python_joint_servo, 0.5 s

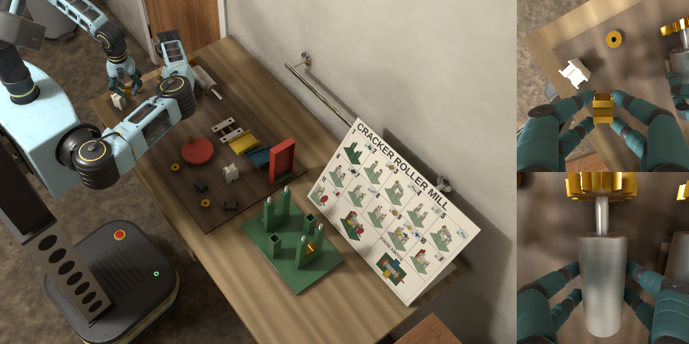R joints 88 -3 -104 59 -85 77 -109, 509 57 864, 0 0 -100, 99 -16 0, 46, tips 19 -31 131, 19 31 131, -19 31 131, -19 -32 131. L joints 123 39 -125 126 -76 65 42, 367 128 933, 0 -1 -100, 82 -57 0, 17, tips 19 17 131, 19 -16 130, -19 -16 130, -19 17 130. Torso joints 677. Base. Camera -143 -988 2119, 40 41 -82, 71 -71 -1
right.servo_j([1.535, -0.059, -1.808, 1.025, -1.478, 1.351, -1.907])
right.gripper.move(0.046)
right.move_thumb(0.019, -0.031, 0.131)
right.move_index(0.019, 0.031, 0.131)
right.move_middle(-0.019, 0.031, 0.131)
right.move_ring(-0.019, -0.032, 0.131)
left.servo_j([2.143, 0.688, -2.189, 2.203, -1.334, 1.139, 0.726])
left.gripper.move(0.017)
left.move_thumb(0.019, 0.017, 0.131)
left.move_index(0.019, -0.016, 0.130)
left.move_middle(-0.019, -0.016, 0.130)
left.move_ring(-0.019, 0.017, 0.130)
torso.move(0.677)
base.move(0.000, 0.000, 0.000)

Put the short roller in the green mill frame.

right.servo_j([1.597, -0.031, -1.775, 1.084, -1.456, 1.396, -1.874])
right.gripper.move(0.027)
right.move_thumb(0.019, 0.001, 0.118)
right.move_index(0.019, -0.017, 0.106)
right.move_middle(-0.019, -0.017, 0.106)
right.move_ring(-0.019, 0.017, 0.106)
left.servo_j([2.148, 0.689, -2.188, 2.213, -1.336, 1.139, 0.735])
left.gripper.move(0.002)
left.move_thumb(0.019, -0.001, 0.123)
left.move_index(0.019, 0.015, 0.112)
left.move_middle(-0.019, 0.015, 0.112)
left.move_ring(-0.019, -0.012, 0.114)
